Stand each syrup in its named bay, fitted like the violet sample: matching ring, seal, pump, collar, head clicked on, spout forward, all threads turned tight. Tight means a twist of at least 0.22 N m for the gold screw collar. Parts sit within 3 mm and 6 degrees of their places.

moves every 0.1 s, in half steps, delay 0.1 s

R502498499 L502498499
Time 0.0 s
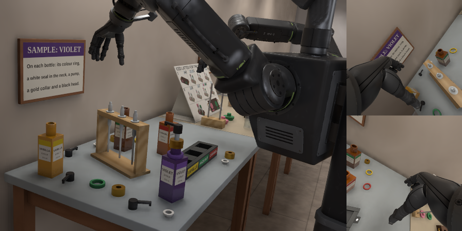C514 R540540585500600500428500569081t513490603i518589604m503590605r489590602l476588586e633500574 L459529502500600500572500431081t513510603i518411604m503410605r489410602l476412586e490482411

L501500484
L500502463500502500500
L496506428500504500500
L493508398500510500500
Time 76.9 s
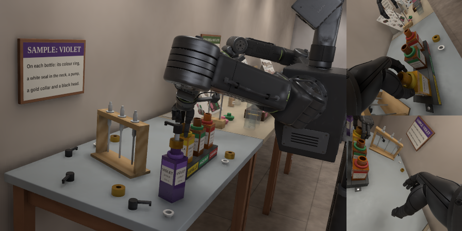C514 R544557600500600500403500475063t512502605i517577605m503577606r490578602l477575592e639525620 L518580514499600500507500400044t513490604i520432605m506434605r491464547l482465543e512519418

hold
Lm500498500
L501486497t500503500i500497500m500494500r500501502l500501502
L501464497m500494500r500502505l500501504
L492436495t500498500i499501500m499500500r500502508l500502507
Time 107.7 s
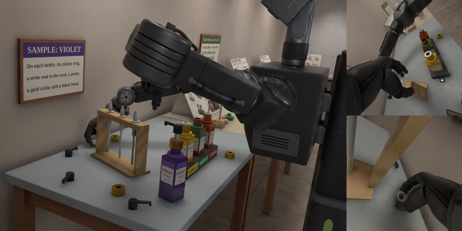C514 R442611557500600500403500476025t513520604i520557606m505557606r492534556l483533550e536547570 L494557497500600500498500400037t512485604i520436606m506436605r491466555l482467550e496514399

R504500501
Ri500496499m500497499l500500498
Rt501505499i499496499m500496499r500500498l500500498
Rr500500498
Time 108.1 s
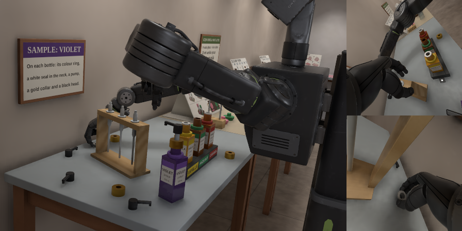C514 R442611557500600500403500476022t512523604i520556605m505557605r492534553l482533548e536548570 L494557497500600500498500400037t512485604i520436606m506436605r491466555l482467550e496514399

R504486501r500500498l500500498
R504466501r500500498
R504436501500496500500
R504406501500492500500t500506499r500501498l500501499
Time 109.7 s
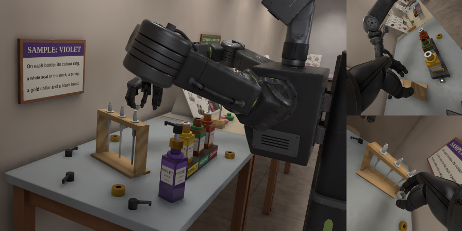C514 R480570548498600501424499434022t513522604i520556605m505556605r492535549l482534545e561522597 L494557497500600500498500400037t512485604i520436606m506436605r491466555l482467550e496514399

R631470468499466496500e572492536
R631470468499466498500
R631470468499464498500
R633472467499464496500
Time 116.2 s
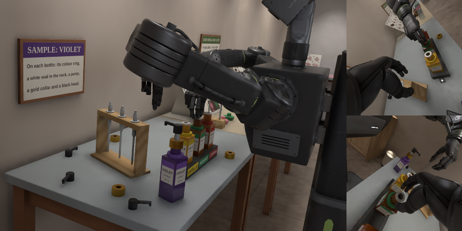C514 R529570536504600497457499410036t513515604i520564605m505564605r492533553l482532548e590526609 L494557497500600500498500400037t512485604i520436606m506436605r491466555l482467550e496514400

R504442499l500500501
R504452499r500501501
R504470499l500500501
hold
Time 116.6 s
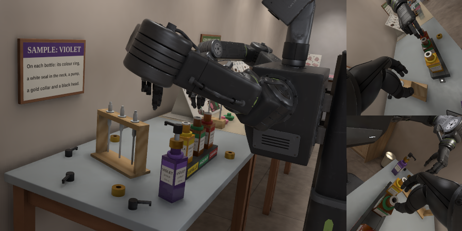C514 R529561536504600497457499410037t513515604i520564605m505564605r492533555l482532549e590522609 L494557497500600500498500400037t512485604i520436606m506436605r491466555l482467550e496514400

Rr499500501l500501501
hold
hold
B499496500
B495484500
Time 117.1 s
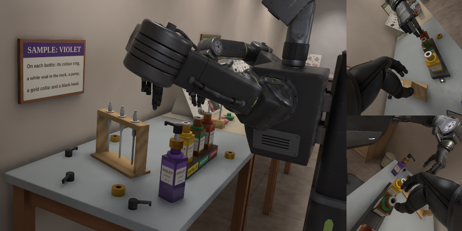C514 R529560536504600497457499410037t513515604i520564605m505564605r491534556l482533550e590521608 L494557497500600500498500400037t512485604i520436606m506436605r491466555l482467550e496514400

B491470501
R510498509499500503500 B488460501
B487459500
R503500501 B490468500
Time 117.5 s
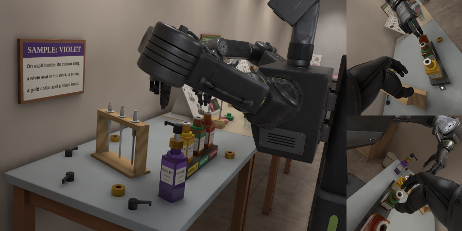C514 R537560544504600497457499410037t513515604i520564605m505564605r491534556l482533550e599522617 L502557505500600500498500400037t512485604i520436606m506436605r491466555l482467550e504514408

B495483501
hold
hold
hold
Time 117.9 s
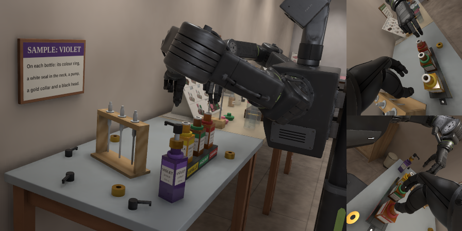C514 R544561551503600497457498410037t513515604i520564605m505564605r491534556l482533550e604521624 L509557512500600500499500400037t512485604i520436606m506436605r491466555l482467550e511514414

hold
hold
hold
hold
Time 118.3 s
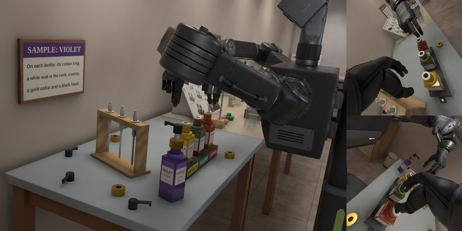C514 R544560551503600497457498410037t513515604i520564605m505564605r491534556l482533550e605522624 L509557512500600500499500400037t512485604i520436606m506436605r491466555l482467550e511514414

hold
hold
hold
L484496497t500499500i500502500m500502500
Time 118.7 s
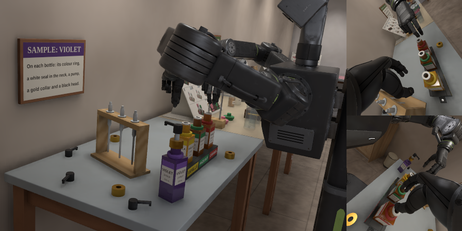C514 R543561550503600497457499410037t513515604i520564605m505564605r491534556l482533550e604522624 L508557512500600500499500400037t512485604i520436606m506436605r491466555l482467550e511514414

L460492495500502500500t500495500i500506500m500505500
L426488490500506500500m500505500
L402486488500510500500t500496500i500505500m500505500
L389488487500512500500t500496500
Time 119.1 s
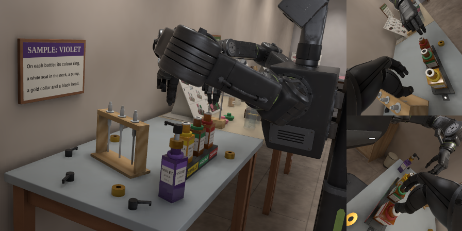C514 R544560550503600497457499410037t513515604i520564605m505564605r491534556l482533550e604522624 L503556511500600500497500400029t513482604i520441606m506440605r491466555l482467550e510515415

L391492486501512502500i499503499m499502499e483508523
L408506486t500499500i499500500m499500500
L428518490501506502500t500499500i500499500
L457524494
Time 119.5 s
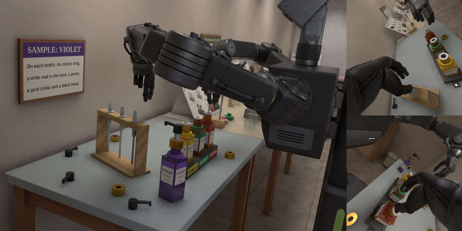C514 R543561550503600497457499410037t513515604i520564605m505564605r491534556l482533550e604522624 L485555509501600500491500400023t513479604i520444605m505443605r491466555l482467550e508517417

L480524497
L495516498
hold
hold
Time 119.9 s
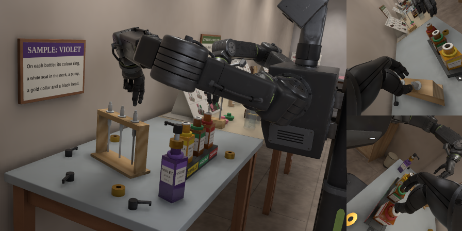C514 R543560550503600497457499410037t513515604i520564605m505564605r491534556l482533550e605522624 L479559508500600500489500401023t513478604i520443605m505443605r491466555l482467550e506519419

hold
hold
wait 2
L502522499
L501546502
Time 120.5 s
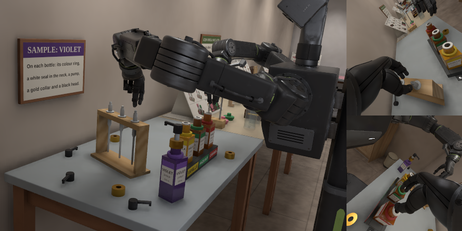C514 R543560550503600497457499410037t513515604i520564605m505564605r491534556l482533550e605522624 L479559508500600500489500401023t513478604i520443605m505443605r491466555l482467550e506519419

L501556502
L501550502t500498500i500503500m501503500
L502534499t500496500i500505500m501505500
L504518499t500496500i500505500m500505500
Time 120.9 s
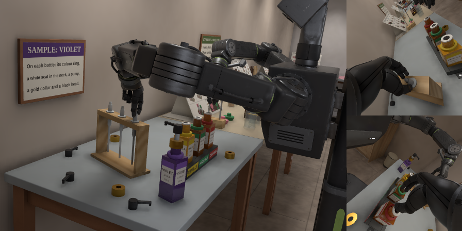C514 R543561550503600497457499410037t513515604i520564605m505564605r491534556l482533550e604522624 L479568508500600500489500401021t513477604i520444605m505444605r491466555l482467550e506522419

L504508499t500496500i500505500m500506500
Lt500496500i500505500m500506500
L502500499t500496500i500506500m500506500
Lt500496500i500506500m500506500
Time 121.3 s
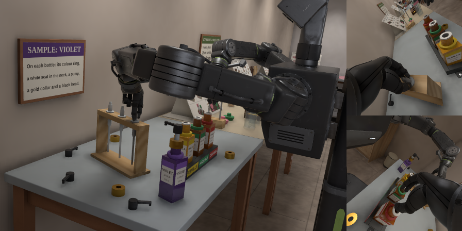C514 R544560550503600497457499410037t513515604i520564605m505564605r491534556l482533550e605522624 L479570508500600500489500401009t513473604i520451606m506451606r491466555l482467550e506523418

Lt500501500m500501499
Lt500495498i499502498m500503498
Lt501489496i498504498m499504497r500500498l500500498
Lt501486496m499505498
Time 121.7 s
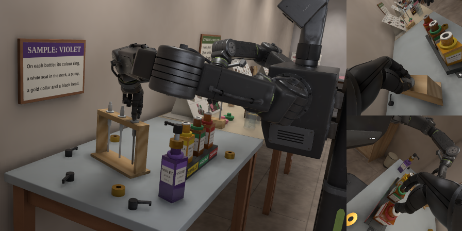C514 R544560550503600497457499410037t513515604i520564605m505564605r491534556l482533550e605522624 L479570508500600500489500401007t513473604i520453605m506453605r491466555l482467550e506523418

Lt501490497m500504498r500500497l501500498
L502494499t500492498i499505498l501500498
L502478499r500500498e501486504
L502454499r500500498l500500498
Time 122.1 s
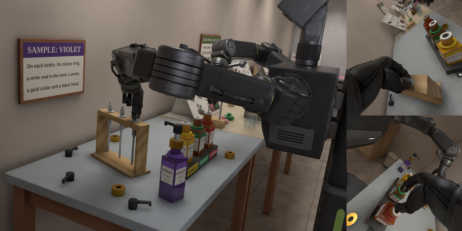C514 R543560550503600497457499410037t513515604i520564605m505564605r491534556l482533550e604522624 L479569508500600500490500401006t513471604i520453606m506453605r491467552l483467547e506523418

L503422501
L503396501r500500498l500500498
L504378501e505456515
L502368499r500499498l500499498e507450519
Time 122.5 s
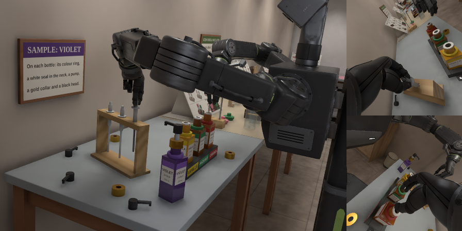C514 R543560550503600497457499410037t513515604i520564605m505564605r491534556l482533550e604522624 L479557508500600500490500401006t513471604i520453605m506453605r492467550l482467545e506519419

L504366499t500490497m499505498r500499498e508448523
L506368500t501488496i499506498e508448527
L518378502500502500500t501487495m499506497r500499499l500499499
L536392504498506501500
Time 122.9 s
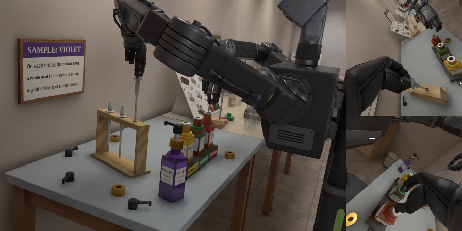C514 R543561550503600497457499410037t513515604i520564605m505564605r491534556l482533550e605522624 L479535508500600500490500401005t513471604i520453605m505453605r492466548l482466543e508511422

L567418508498510501500t501488496r500499499
L593444511500512500500i498507497r500499499l500499500
L616474516500514500500e517480489
L627496516500516500500e517484488
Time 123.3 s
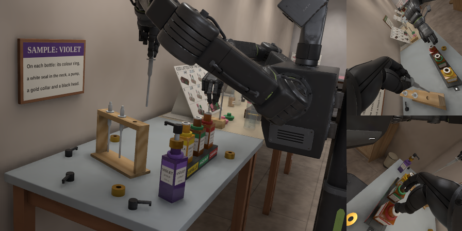C514 R543561550503600497457499410037t513515604i520564605m505564605r491534556l482533550e604521624 L490522510500600500484500401005t513471604i520453605m505453605r492465547l482465543e509505424

L627514516500516500500e513490489
L622526516499516498500e509494490
L602536512499512498500
L580542510501510497500
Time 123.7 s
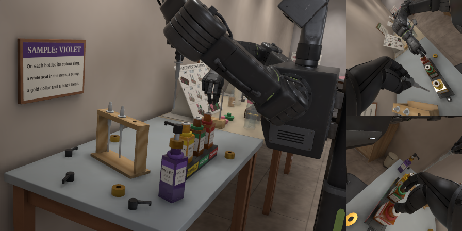C514 R544560550503600497457499410037t513515604i520564605m505564605r491534556l482533550e604522624 L510524513499600499476499403005t513471604i520453605m505453605r492464547l481465543e512503422

L551540505
L526534501
L511522500t500490497i499506498m500505498r500499500
Lt499492498i499505499m500504499
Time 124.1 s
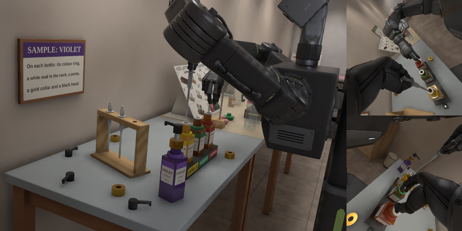C514 R544560550503600497457499410037t513515604i520564605m505564605r491534556l482533550e604522624 L518530514500600500473500404005t513471604i520453605m505453605r492464547l481465543e512504421

hold
L504500499
Lm500504498
hold
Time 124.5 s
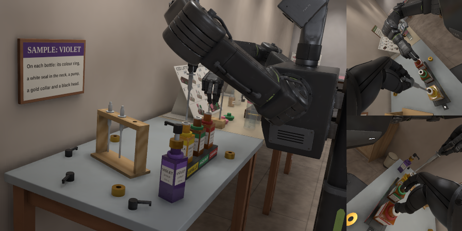C514 R544560550503600497457499410037t513515604i520564605m505564605r491534556l482533550e604522624 L518531514500600500472500404006t512471604i520453606m505453606r492464547l482465543e512504421

hold
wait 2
Lt501491497i499505498m500505498
L501500497t501490497
hold
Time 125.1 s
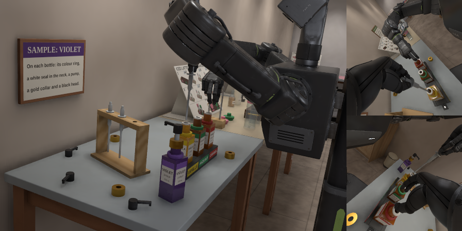C514 R544560550503600497457499410037t513515604i520564605m505564605r491534556l482533550e604522624 L518531514500600500472500404006t512471604i520453606m505453606r492464547l482465543e512504420

hold
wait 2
L501502504
L502506506
L501508508
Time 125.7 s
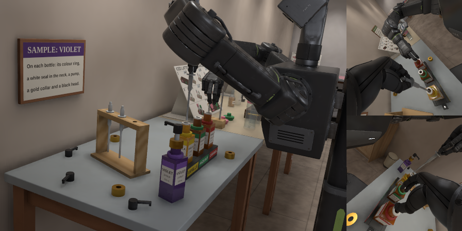C514 R544560550503600497457499410037t513515604i520564605m505564605r491534556l482533550e604522624 L518531514500600500472500404005t512471604i520453606m505453606r492464547l482465543e512505420

L503510508
L501512504
L503512501
L502512499
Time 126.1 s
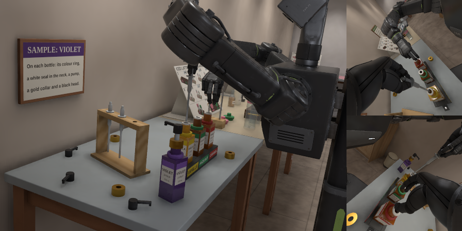C514 R543561551503600497457499410037t513515604i520564605m505564605r491534556l482533550e604522624 L518533515500600500472500404005t512471604i520453606m505453606r492464547l482465543e511505421

L502510499
hold
hold
hold
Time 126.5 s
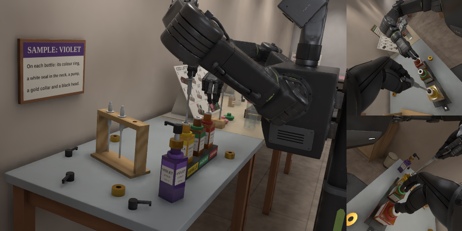C514 R544560550503600497457499410037t513515604i520564605m505564605r491534556l482533550e604522624 L518535516500600500472500404005t512471604i520453606m505453606r492464547l482465543e511506421

hold
L502520495503500501500
L504540492e499516485
L505556490505500502500e501522478
L504562488507500502500
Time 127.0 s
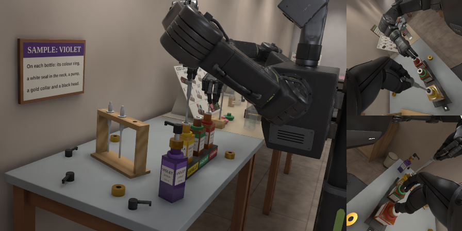C514 R544560551503600497457499410037t513515604i520564605m505564605r491534556l482533550e604522624 L518538515500600501472501404005t512471604i520453606m505453606r492464547l482465543e511507420

L503576490
L502584495
L501580497
L502568499t501489496i499506498m500506497
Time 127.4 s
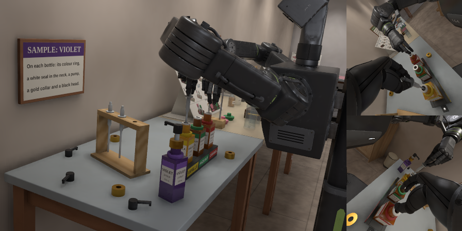C514 R544560550503600497457499410037t513515604i520564605m505564605r491534556l482533550e604522624 L518550514499600504472503404005t512471604i520453606m505453606r492464547l482465543e510512417

L504556499t502488495i499506497e494514500
L504550499t502488496
L504548499
L502546499t501488496
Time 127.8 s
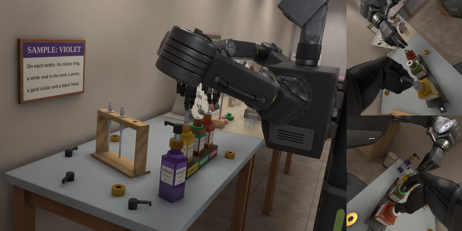C514 R543560550503600497457499410037t513515604i520564605m505564605r491534556l482533550e604521624 L518561514499600504472503404005t513471604i520453605m505453606r492464547l482465543e509515416

L502538499
L502530499
L502518499
hold
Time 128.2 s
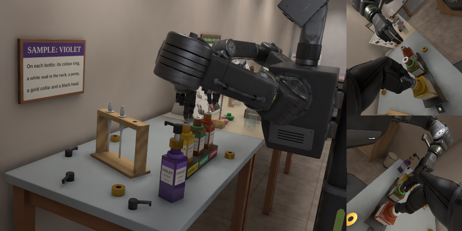C514 R543561550503600497457499410037t513515604i520564605m505564605r491534556l482533550e604521624 L518568514499600504472503404005t513471604i520453605m505453605r492464547l482465543e508518417

hold
hold
Lt500491497i499505498m500505497
Lt500497499i500502499m500502499
